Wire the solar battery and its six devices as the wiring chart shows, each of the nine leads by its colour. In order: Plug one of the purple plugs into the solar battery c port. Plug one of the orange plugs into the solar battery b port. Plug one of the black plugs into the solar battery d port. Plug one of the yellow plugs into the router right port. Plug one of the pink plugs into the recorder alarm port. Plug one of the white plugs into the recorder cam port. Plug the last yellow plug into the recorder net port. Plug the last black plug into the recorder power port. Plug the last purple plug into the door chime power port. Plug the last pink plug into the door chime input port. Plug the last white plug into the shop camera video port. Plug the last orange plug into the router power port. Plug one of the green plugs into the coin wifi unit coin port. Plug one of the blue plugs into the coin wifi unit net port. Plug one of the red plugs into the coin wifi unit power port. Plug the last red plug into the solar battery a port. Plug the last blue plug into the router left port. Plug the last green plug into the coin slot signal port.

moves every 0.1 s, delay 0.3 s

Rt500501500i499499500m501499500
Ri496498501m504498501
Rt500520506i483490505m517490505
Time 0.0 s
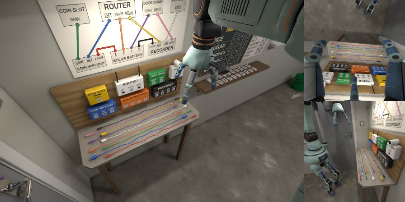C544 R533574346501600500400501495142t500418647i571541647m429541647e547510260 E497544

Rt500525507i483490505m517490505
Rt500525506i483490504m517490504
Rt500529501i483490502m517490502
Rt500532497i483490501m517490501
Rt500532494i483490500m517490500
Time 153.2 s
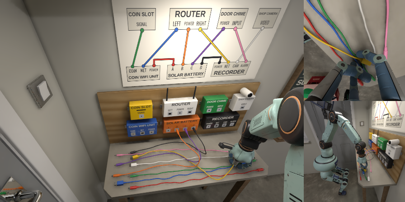C534 R601660345504600503578495563027t500528602i518505646m483507645e570536289 E492534

Ri500501500
hold
hold
hold
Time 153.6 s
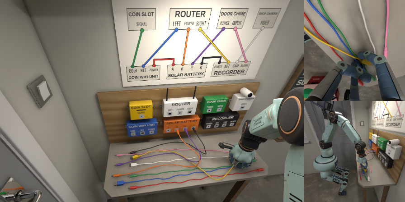C534 R601660345504600503578495563028t500528602i516509646m483510647e570536289 E492534

Ri491495498m510494498
Ri490494497m511494497
Ri489494497m511494496
Ri489494496m509495496
Ri489495495m511494495
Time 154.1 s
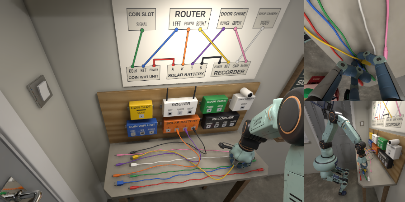C534 R601660345504600503578495563022t500528602i513507646m488507646e570536289 E492534

Ri487496494m513495493
Ri485497492m516497491
Ri483498491m518499490
Rt500500498i481500490m519501490
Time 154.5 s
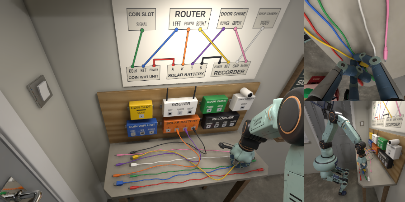C534 R601660345504600503578495563013t500528602i508502644m492502645e570536289 E492534

Rt500499497i480502489m520502489
hold
hold
hold
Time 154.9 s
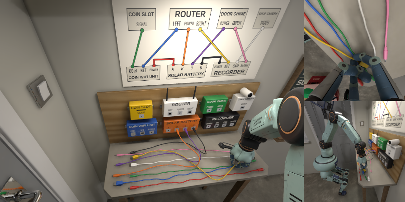C534 R601660345504600503578495563013t500528601i507502645m492502645e570536289 E492534

R500497500
R500496500
R500497499
hold
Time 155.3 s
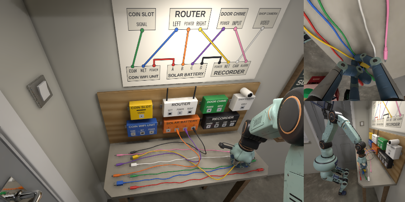C534 R601660345504600503578495563014t500527599i507505645m492505645e570536289 E492534

R500500500
hold
Rt500500499i507504499m500502498
Rm493504500
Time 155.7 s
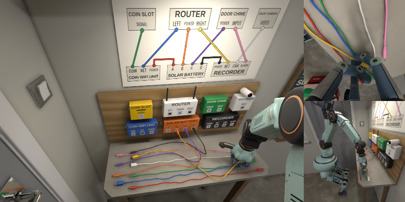C534 R601659345504600503578495563014t500527600i507505645m492505645e569535288 E492534

Ri507504499m493503499
Rt500500501i507504499m492503499
Rt500501502i505503502m495502501
Ri503501503m497501502
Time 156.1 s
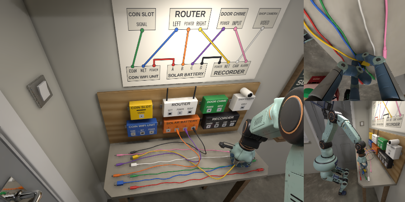C534 R601659345504600503578495563020t500527599i512508644m489507644e569535288 E492534

Rt500501502i500499503m499500503
Rt500500502
Rm501500501
Rt500500501m501500500
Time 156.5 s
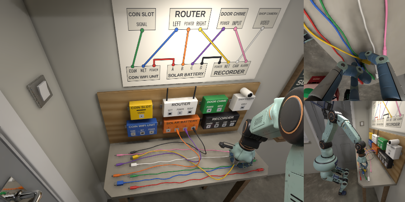C534 R601659345504600503578495563030t500528601i518511646m483510645e569535288 E492534

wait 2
R500492500
R501483501
R505473504
R509469506
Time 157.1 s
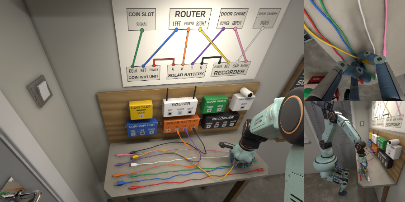C534 R601659345504600503578495563028t500528603i516509647m483510647e569535288 E492534

R509473506
R507481506
R504490503
hold
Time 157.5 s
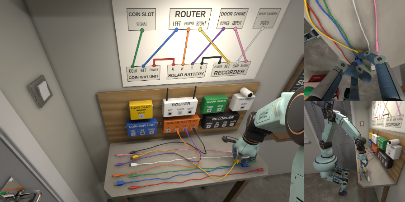C534 R603648346504600503578495563028t500528602i516509647m483510647e568531285 E492534

hold
hold
R505500505
R511500509
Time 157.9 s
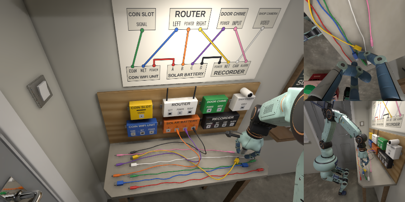C534 R605643347504600503578495563028t500528603i516509647m483510647e568530283 E492534

R518501514
R521500517
R519500516
R514500511
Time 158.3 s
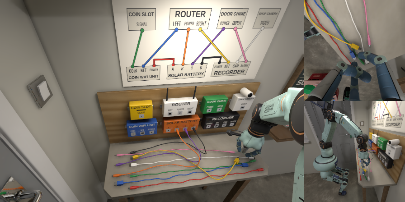C534 R608643350504600503578495563028t500528602i516509647m483510647e570532285 E492534

R507500505501500500500
hold
R500500500
hold
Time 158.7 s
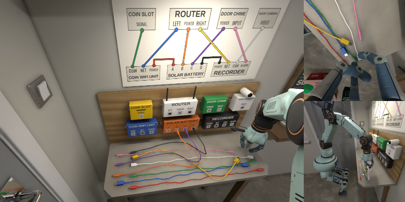C534 R615643356504600503578495563028t500528603i516509647m483510647e575537289 E492534

R499501499
R493503495500499500500
R486505489
R478508483500498500500
R474510480500498500500
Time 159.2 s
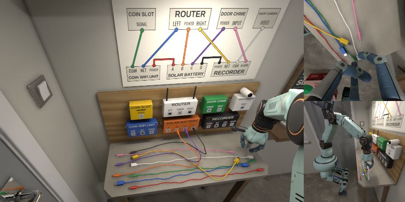C534 R615643356504600504578495563028t500528603i516509647m483510647e575537289 E492534

R471511478499498500500
R471511478499497500500
R472511478500497500500
R472512478500498500500
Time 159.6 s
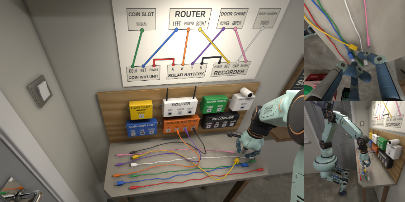C534 R607647349504600504576494565028t500528602i516509647m483510647e570533286 E492534

R473511479500498500500
R475512481499498501500
R482515486499498501500
R491516492
